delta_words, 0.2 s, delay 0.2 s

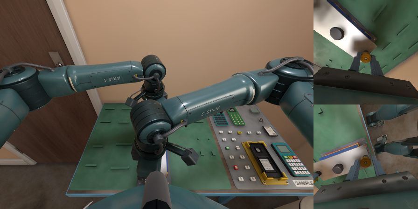R -11 393 154, 0 100 0, -12 0 -99, 37. L -9 391 340, 1 100 0, -47 0 88, 27. Base. Head 0 43. Camera 502, 0 68 73, 100 0 0

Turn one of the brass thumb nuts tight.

R right 0 cw 42 close 20 L left 1 near 1 ccw 42 open 15 B500500500
